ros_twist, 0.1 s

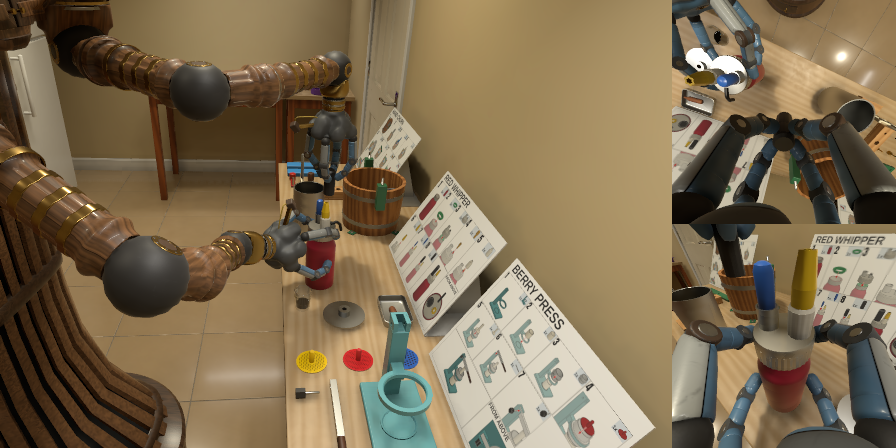R 670 176 128, 62 71 -32, 38 -64 -67, 96, tips 0 -59 178, 58 1 178, 5 57 178, -56 -6 177. L 686 313 275, 1 0 -100, -97 23 -1, 25, tips 0 22 178, 22 0 178, 0 -22 178, -22 0 178. Base. Camera 725 -922 783, -1 88 -47, 100 4 6

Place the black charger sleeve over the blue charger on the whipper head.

right_twist: {linear: {x: 0.000, y: 0.000, z: 0.000}, angular: {x: 0.00, y: 0.00, z: 0.00}}
right_gripper: {position: 0.081}
right_thumb: {thumb_x: 0.000, thumb_y: 0.000, thumb_z: -0.010}
right_index: {index_x: 0.000, index_y: 0.000, index_z: 0.000}
right_middle: {middle_x: 0.000, middle_y: 0.000, middle_z: 0.000}
right_ring: {ring_x: 0.000, ring_y: 0.000, ring_z: 0.000}
left_twist: {linear: {x: -0.026, y: -0.155, z: 0.169}, angular: {x: -0.06, y: 0.04, z: 0.14}}
left_gripper: {position: 0.010}
left_thumb: {thumb_x: 0.000, thumb_y: 0.000, thumb_z: 0.000}
left_index: {index_x: 0.000, index_y: 0.000, index_z: 0.000}
left_middle: {middle_x: 0.000, middle_y: 0.000, middle_z: 0.000}
left_ring: {ring_x: 0.000, ring_y: 0.000, ring_z: 0.000}
cmd_vel: {linear: {x: 0.000, y: 0.000}, angular: {z: 0.00}}
